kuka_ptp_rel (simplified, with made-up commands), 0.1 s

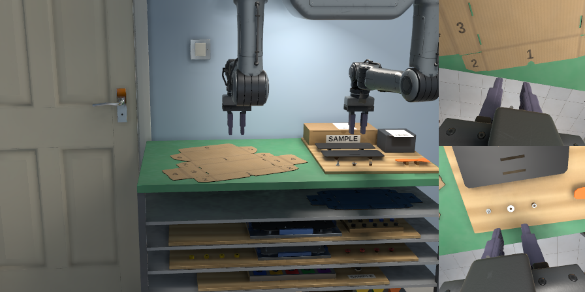R joints -5 2 -11 98 9 -93 2, 400 -190 995, 0 0 -100, 0 -100 0, 30. L joints -16 1 -1 111 4 -96 -3, 340 250 1014, 0 0 -100, 0 -100 0, 30. Torso joints 710. Base. Camera -1481 428 1442, 96 -6 -25, -7 -100 0

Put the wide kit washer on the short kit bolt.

R: PTP_REL {A1 0.11, A2 -0.33, A3 0.25, A4 -1.88, A5 -0.12, A6 1.73, A7 -0.18}
